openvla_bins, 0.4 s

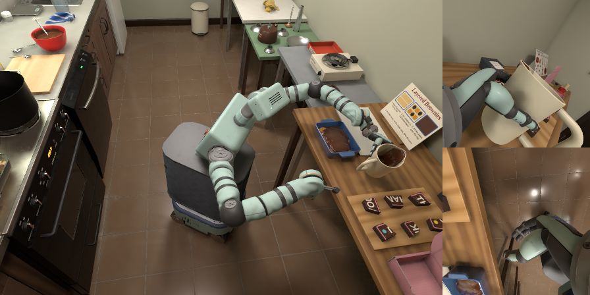R 400 158 1096, 62 -27 73, -28 80 53, 32, tips 13 17 104, 18 61 105, 3 62 106. L 666 41 1098, -24 89 -38, -97 -21 13, 81, tips 10 13 102, 17 -89 104, 2 -89 105. Base. Camera 1858, 4 -66 -75

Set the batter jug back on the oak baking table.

128 128 128 128 128 128 101 128 128 128 128 128 128 128 128 128 128 133 134 128 128 128 233 128 128 128 128 128 128 128 128 128 128 128 128
